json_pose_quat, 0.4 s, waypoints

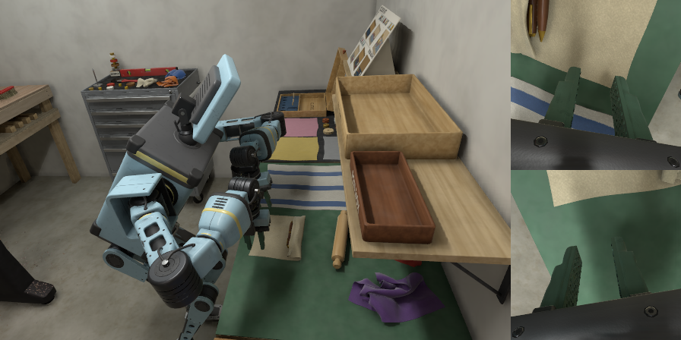R 400 -244 84, 8 0 -100, 100 -1 8, 30. L 402 -35 81, 27 0 -96, -96 4 -27, 30. Base. Camera 566 -1022 833, -16 84 -52, 99 13 -8
{"right": {"position": [0.400, -0.244, 0.084], "rotation": [0.030, 0.710, 0.703, 0.029], "gripper": 0.030}, "left": {"position": [0.402, -0.035, 0.081], "rotation": [0.098, -0.687, 0.714, -0.093], "gripper": 0.030}, "base": [0.000, 0.000, 0.000]}

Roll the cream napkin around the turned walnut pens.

{"right": {"position": [0.444, -0.223, 0.078], "rotation": [0.061, 0.708, 0.701, 0.058], "gripper": 0.014}, "left": {"position": [0.453, -0.026, 0.074], "rotation": [0.098, -0.688, 0.713, -0.093], "gripper": 0.014}}
